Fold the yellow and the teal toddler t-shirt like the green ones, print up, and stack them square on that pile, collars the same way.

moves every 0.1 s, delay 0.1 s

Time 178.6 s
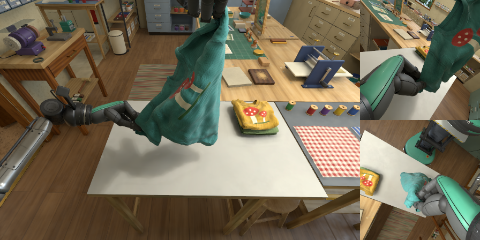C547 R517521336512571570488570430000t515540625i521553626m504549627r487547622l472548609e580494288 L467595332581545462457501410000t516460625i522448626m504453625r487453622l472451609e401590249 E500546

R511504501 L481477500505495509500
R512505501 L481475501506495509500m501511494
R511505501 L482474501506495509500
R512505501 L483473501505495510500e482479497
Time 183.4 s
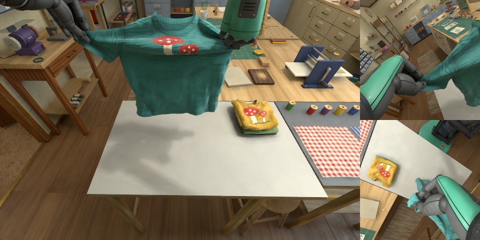C547 R540541361513561578489579440000t515540625i521553626m504549627r487547622l472548609e595507288 L439541360514595529501529404000t516460625i522448626m504454624r487453622l472451609e387552271 E500546

R499508525505500498500 L498508526504500500500
R499508525505500499500 L498508525504500500500
R499508525505500499500 L497508525505500500500
R499508525505500499500 L498509525505500500500
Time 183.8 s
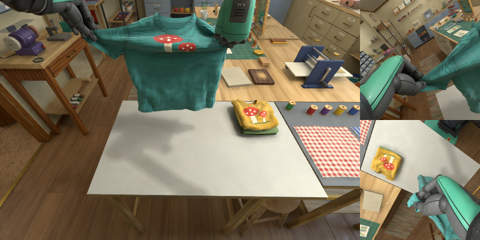C547 R539545371514556582490583445000t515540625i521553626m504549627r487547622l472548609e591509291 L439544371513593534501534406000t516460625i522448626m504454624r487453622l472451609e390555274 E500546

R499508526504500499500 L498510525505500500500
R499509527504500499500e486503508 L498510526505500500500e507503506
R499509528504500499500 L497510528505500501500
R498509529504500499500 L497509529504499501500
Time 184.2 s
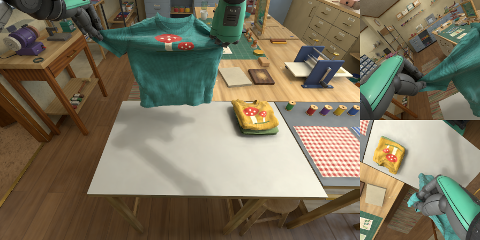C547 R538548382514551585491586449000t515540625i521553626m504549627r487547622l472548609e586511295 L438547382513591540500540408000t516460625i522448626m504454624r487453622l472451609e393557277 E500546

R498510529503500499500 L498509529504499500500
R499509529503500499500 L498510529505499500500
R499509529503500499500 L498511529505500501500
R499510529504500499500 L497511528505500501500
